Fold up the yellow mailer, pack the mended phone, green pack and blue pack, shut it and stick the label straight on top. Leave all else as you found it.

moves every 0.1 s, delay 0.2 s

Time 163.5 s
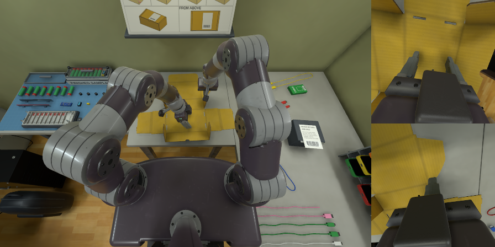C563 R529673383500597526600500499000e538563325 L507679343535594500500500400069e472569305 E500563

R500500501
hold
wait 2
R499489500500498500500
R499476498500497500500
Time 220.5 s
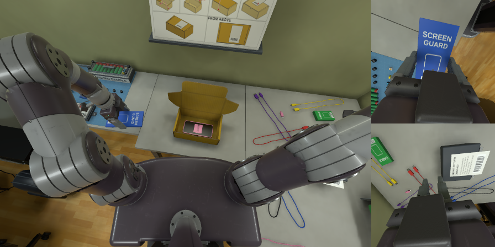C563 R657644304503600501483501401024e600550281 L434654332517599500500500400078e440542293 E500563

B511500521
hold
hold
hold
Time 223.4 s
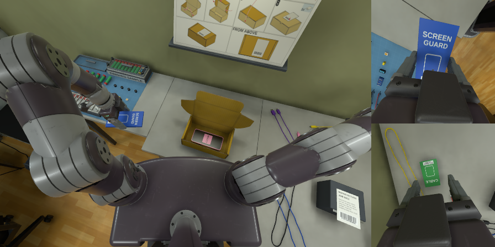C563 R696666312531595496484501401073e620584290 L434654332517598500500500400078e441542294 E500563

R501523501
R499516500500500499500
R499512500
R499511499
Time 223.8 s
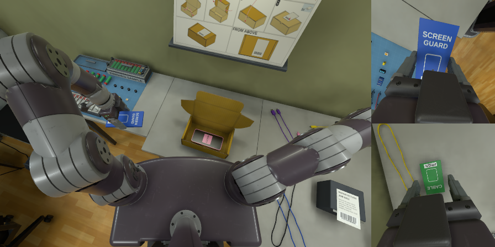C563 R697676313533594494483500401073e621591291 L434654332517599500500500400078e440542293 E500563

R499509499
R499505499
R499502499
hold
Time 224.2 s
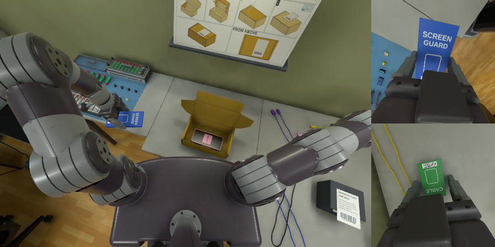C563 R697681313534594494483500401073e621594292 L434654332517598500500500400078e440542293 E500563

hold
hold
R499499499500500500479
R499498499
hold
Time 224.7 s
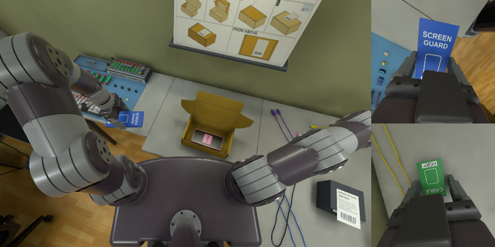C563 R697681313534594495483500401073e621595292 L434654332517598500500500400078e441542293 E500563

hold
hold
R499496500
R499488499
R499478499
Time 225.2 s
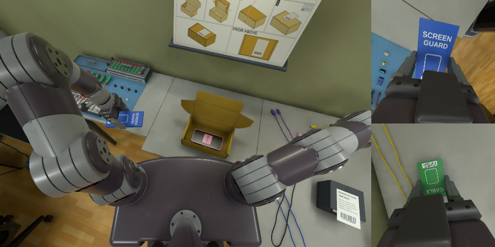C563 R697681313534594495483500401055e621594292 L434654332517599500500500400078e440542293 E500563

R499465499
R497456499
R490457499
R482465500499497501500
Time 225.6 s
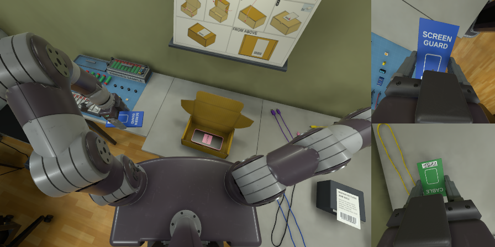C563 R697670313534594495484500401055e619584291 L434654332517599500500500400078e440542293 E500563

R478477501497485503500
R477487502495471506500
R474494502495464508500
R470496502495463508500
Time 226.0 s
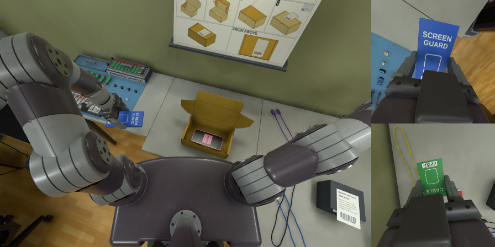C563 R690658314532595497499497400055e614571289 L434654332517598500500500400078e441542293 E500563

R465496502495462508500
R462496502494462508500
R461497502494462508500
R461498502494462508500
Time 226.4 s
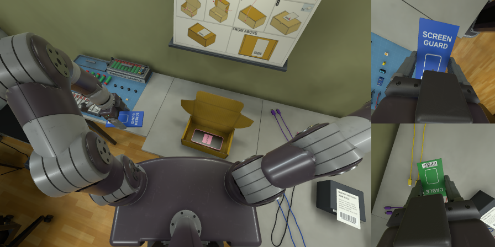C563 R679657315523597504545493411055e611565288 L434654332517599500500500400078e440542294 E500563

R461497502495462508500
R461497502495462508500
R461497501495461507500
R461497501496461507500
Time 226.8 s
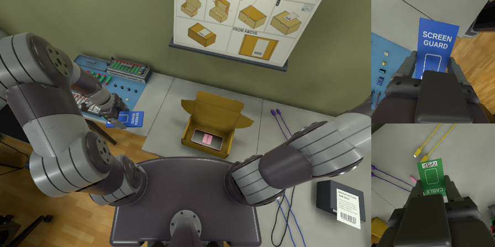C563 R663656316510599505586494450055e606559288 L434654332517599500500500400078e441542293 E500563

R461497502500462507500
R461497503504462507500
R461497503507462507500
R462497503507461507500
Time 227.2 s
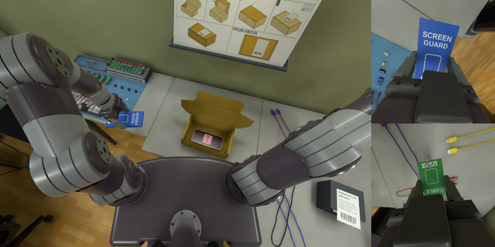C563 R647655317498600502600501504055e600554289 L434654332517599500500500400078e441542293 E500563

R462497503507461506500
R462497503507462507500
R461497503507462507500
R462497502507462507500
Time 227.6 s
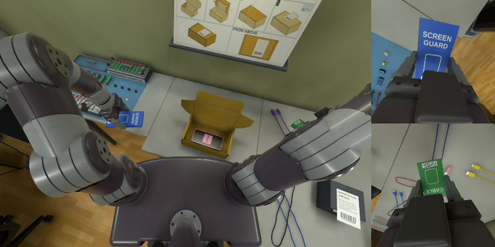C563 R629654319485599508578507563055e594549288 L434654332517599500500500400078e441542293 E500563

R462498501507462507500
R463497501507463506500
R467497501506467506500
R474497500505473505500
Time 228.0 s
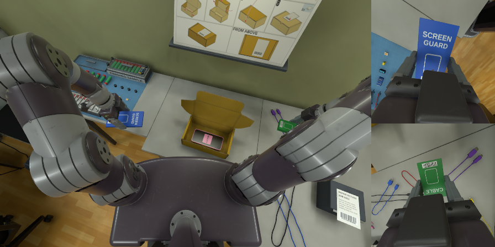C563 R615653320473596506538505592055e591548289 L434654332517599500500500400078e441542293 E500563

R485498500503484503500
hold
R499499499
hold
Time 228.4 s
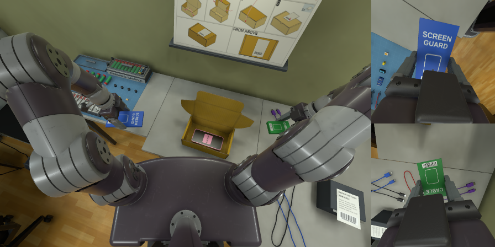C563 R605652320466594500501500600055e588547290 L434654332517598500500500400078e441542293 E500563

B500500499
B496501491
B490502476
B483503459
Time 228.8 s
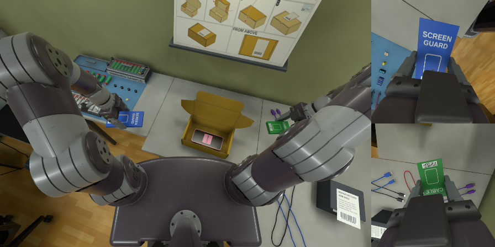C563 R604652320466594500500500600055e588547290 L434654332517598500500500400078e441542293 E500563

B477505445
B473506436
B472506433
B473506436
